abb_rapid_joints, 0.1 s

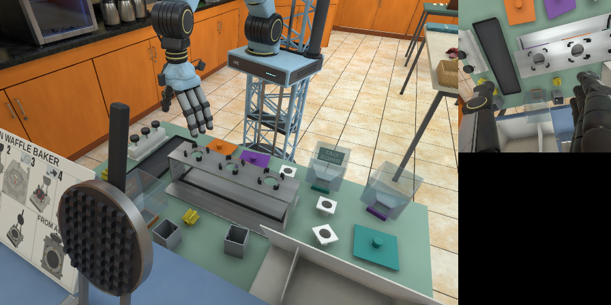R joints -6 29 14 103 -9 49 -66, 683 183 302, 0 0 -100, 0 100 0, 152, tips 0 -92 176, 30 90 178, 0 90 178, -30 90 178. Torso joints 515. Camera 1123 800 732, -58 -54 -61, -69 72 2
MoveAbsJ [-6.0,29.0,13.5,103.2,-8.7,48.8,-66.4], vmax, fine, tool0;
g_MoveTo 152.3;
Set_thumb [0.0,-92.3,176.1];
Set_index [30.3,90.1,178.2];
Set_middle [0.0,90.1,178.2];
Set_ring [-30.3,90.1,178.2];
Set_torso [514.6];

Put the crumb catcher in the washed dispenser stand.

! wait
